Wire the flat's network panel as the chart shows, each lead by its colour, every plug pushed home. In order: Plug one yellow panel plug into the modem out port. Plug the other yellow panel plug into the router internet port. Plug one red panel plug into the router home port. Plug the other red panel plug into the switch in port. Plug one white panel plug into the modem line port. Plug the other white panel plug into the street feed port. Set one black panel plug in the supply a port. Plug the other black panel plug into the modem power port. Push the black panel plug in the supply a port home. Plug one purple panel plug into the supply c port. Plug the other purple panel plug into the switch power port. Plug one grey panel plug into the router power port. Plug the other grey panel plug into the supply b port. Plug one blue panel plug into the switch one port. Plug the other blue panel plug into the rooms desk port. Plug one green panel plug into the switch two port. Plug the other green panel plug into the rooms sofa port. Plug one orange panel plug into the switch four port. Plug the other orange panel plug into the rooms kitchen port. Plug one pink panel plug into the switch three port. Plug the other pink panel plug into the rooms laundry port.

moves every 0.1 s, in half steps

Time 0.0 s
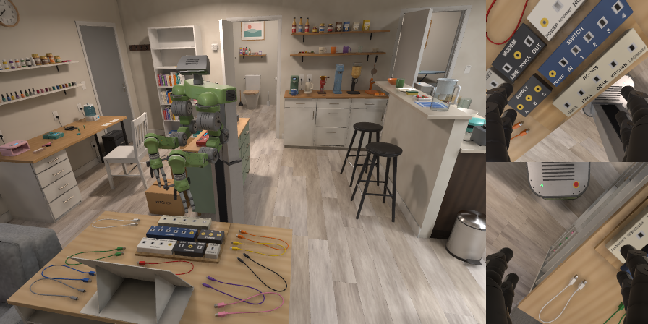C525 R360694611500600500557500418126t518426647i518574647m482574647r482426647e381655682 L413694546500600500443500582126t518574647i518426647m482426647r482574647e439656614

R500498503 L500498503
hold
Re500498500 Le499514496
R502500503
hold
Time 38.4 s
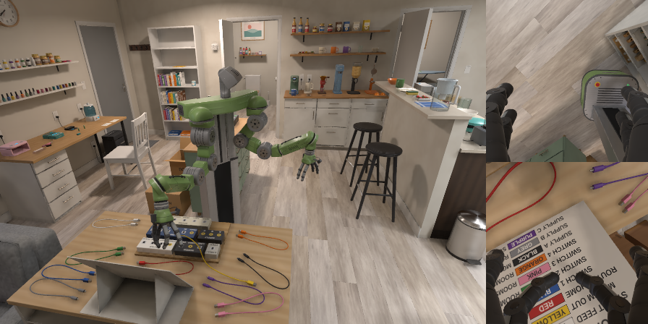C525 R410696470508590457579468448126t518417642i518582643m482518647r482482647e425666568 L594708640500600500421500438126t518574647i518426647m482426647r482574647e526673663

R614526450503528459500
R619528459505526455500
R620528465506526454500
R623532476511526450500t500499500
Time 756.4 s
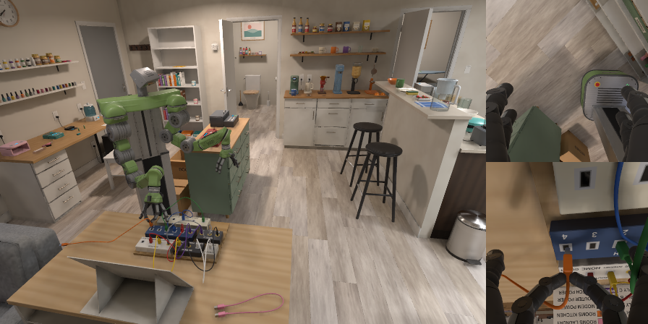C525 R363724552491588454598499478126t518416643i518582643m482510646r482492646e317702628 L461707671500600500420500441126t518574647i518426647m482426647r482574647e393672696

R496500498
R495500496
hold
hold
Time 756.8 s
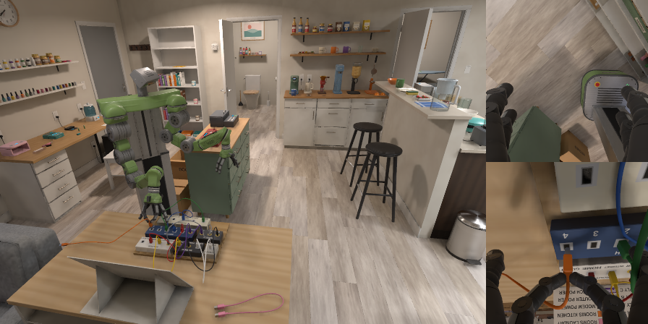C525 R363724551491588454598499478126t518416643i518582643m482510646r482492646e317702627 L461707671500600500420500441126t518574647i518426647m482426647r482574647e393672696

hold
hold
R498482501
R498460501
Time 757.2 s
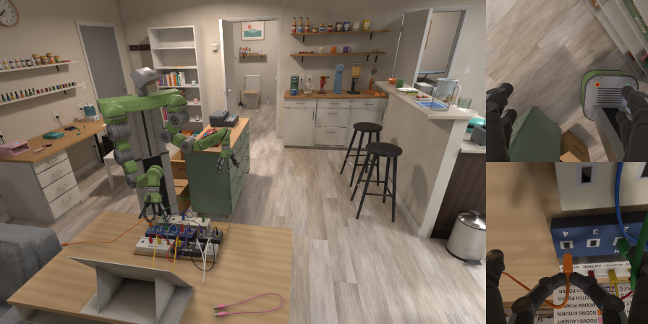C525 R363722551491588454598499478126t518416643i518582643m482510646r482492646e317701627 L461707671500600500420500441126t518574647i518426647m482426647r482574647e393672696

R500440500
R502430499
R509426499495500496500
R519426499489500491500
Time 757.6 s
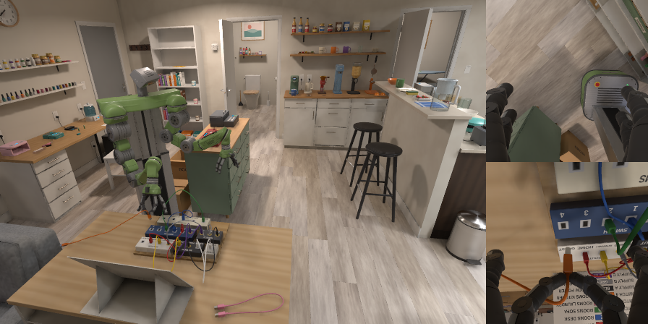C525 R364708551493587452598496478126t518416643i518582643m482510646r482492646e321697624 L461707671500600500420500441126t518574647i518426647m482426647r482574647e393672696

R529430496485502486500
R537436493481500484500
R544442493479500481500
R547448493475500479500
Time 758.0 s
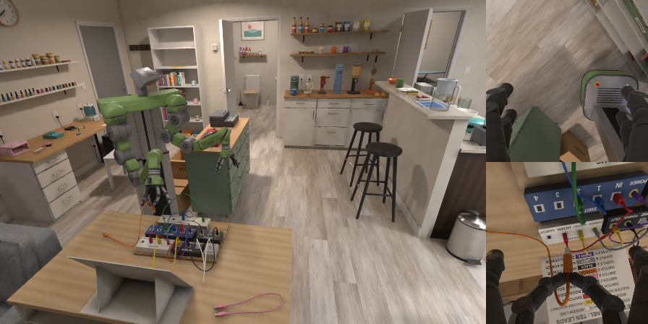C525 R373695549503581441596482479126t518416643i518582643m482510646r482492646e325695622 L461707671500600500420500441126t518574647i518426647m482426647r482574647e393672696

R547458493475500479500
R541470493479500481500
R534480493483500483500
R524488495486500488500
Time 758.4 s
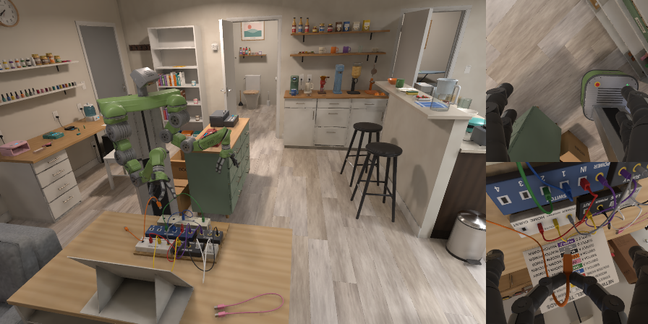C525 R382689547512570430593467483126t518416643i518582643m482510646r482492646e327696624 L461707671500600500420500441126t518574647i518426647m482426647r482574647e393672696

R503498500496500498500
R481504504507498507500
R461516508518498514500
R450528509521500519500
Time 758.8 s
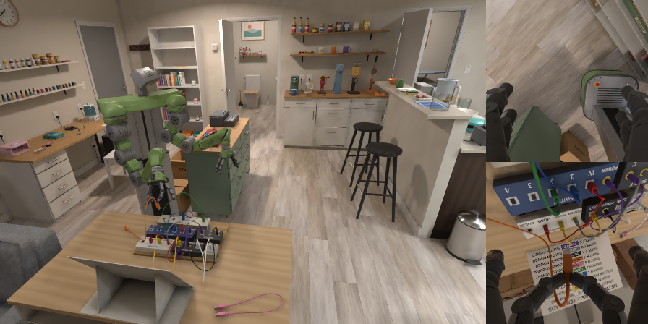C525 R377691548508575435595474482126t518416643i518582643m482510646r482492646e326696623 L461707671500600500420500441126t518574647i518426647m482426647r482574647e393672696

R445540510524500523500
R445550510526500523500
R450560509525500521500
R457568509521502519500e482510503
